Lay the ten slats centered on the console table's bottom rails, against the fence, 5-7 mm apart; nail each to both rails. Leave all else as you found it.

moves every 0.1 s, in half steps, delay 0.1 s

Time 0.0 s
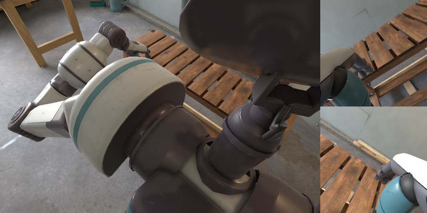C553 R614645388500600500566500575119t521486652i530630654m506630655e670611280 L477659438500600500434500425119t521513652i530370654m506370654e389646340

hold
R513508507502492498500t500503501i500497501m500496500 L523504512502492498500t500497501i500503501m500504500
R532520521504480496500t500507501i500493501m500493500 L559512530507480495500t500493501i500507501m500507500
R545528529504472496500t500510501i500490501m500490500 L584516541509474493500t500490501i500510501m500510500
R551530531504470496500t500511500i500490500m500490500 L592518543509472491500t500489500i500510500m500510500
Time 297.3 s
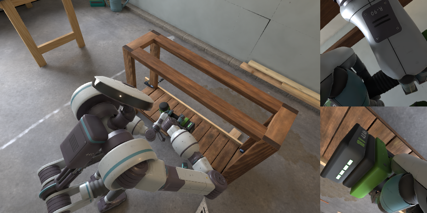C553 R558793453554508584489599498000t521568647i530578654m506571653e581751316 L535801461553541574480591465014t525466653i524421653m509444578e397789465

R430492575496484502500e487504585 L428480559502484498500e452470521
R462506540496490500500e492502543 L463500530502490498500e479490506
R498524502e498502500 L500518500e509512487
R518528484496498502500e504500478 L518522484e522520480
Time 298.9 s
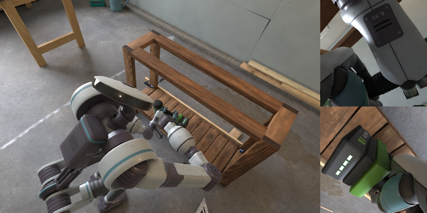C553 R547800466543508590489599497000t522568647i530579654m506571653e578755325 L524806471543540581484592463013t522465653i524421652m509444578e392788465

R500494502e505492507 L500506504t499500500i500501500
R502492504e505490511 L499506506t500501500i500501500
R501490506e507486515 L499504508t500501500i500501500
R501492508e506486517 L501506508i500500499
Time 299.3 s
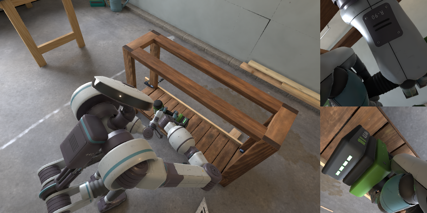C553 R547801467543507590489599497000t522568647i530579654m506571653e578755326 L524806472543540581484592463018t521469653i523419653m509443578e393788465

R501492508e505488515 L499510508t500498499
R501492506e505490513 L499510506t500501499i500496500m500501500
Re505490511 Lt500503499i499493501m500503505
Re505490509 Lt500503500i499490502m500503510
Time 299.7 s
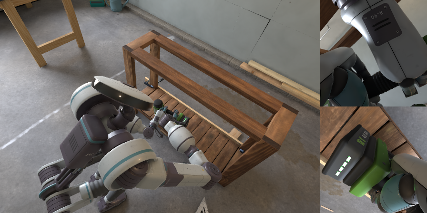C553 R548800468543508590489599497000t522568647i530579654m506571653e578754327 L525806473543540581484592464021t522471653i523417653m508443579e393788465

Re503492506 Li498491502
Re503492506 Li499496501m500502510
Re505490507 Li500501500m500501510
Re505490507 Lt500499500i500503500m500499509
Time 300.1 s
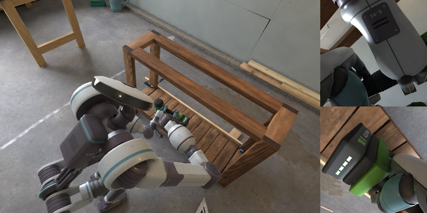C553 R548800469543508590489599497000t522568647i530579654m506571653e578754327 L525807473543540581484592463028t521475653i521406655m508447589e393788465

Re504494504 Lt500495500i500504500m500498502
Re504494504 L498504502i500501500m500498499
Re504492504 Lt500496500m500498498
Re504492504 L500504504t500496500
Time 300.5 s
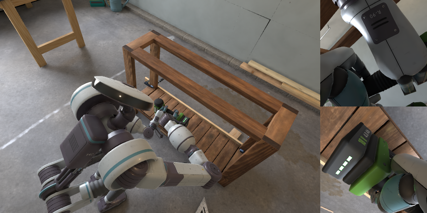C553 R548800469543508590488599496000t522568647i530579654m506571653e578754328 L525807473543540581484592464025t522472653i522407655m509447594e393788465

R498494500e504492504
Re506492505 Lt500501500
Re506492505 Lt500491498i501512498m500500499
Re504492504 Lt501479494i503523495m500500496
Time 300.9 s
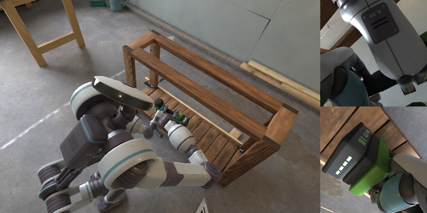C553 R548800469543508590489599497000t522568647i530579654m506571653e578754328 L525807473543540581484592464023t522469653i522407655m509445592e393788465

Re504492504 Lt503471491i505530492
Re504494504 Lm500500496
Re506492503 Lt502477493i504526493m500500496
Re505490507
